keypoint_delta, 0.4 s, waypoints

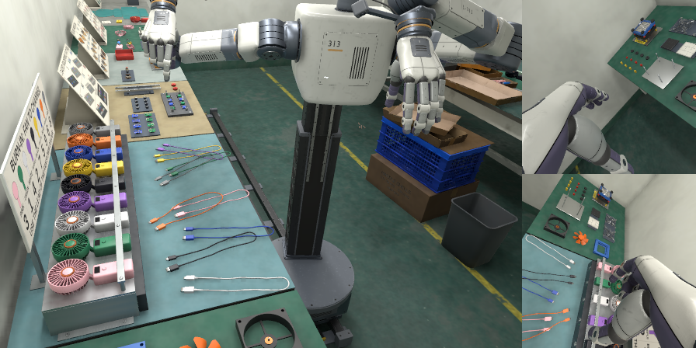R -214 323 970, -2 100 3, 4 3 -100, 51, tips 15 1 124, 15 91 124, 6 44 75, -10 40 67, -21 39 60. L 277 294 690, 0 100 0, -4 0 100, 96, tips 15 12 123, 21 -106 124, 4 -106 125, -13 -107 122, -28 -104 102. Base. Camera 791, 3 54 84, 100 -5 0

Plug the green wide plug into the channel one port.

R481565566487495494485502549t501519483i501479484m500500500r500500500l500500500 L500500501500500500500500500 B500500500
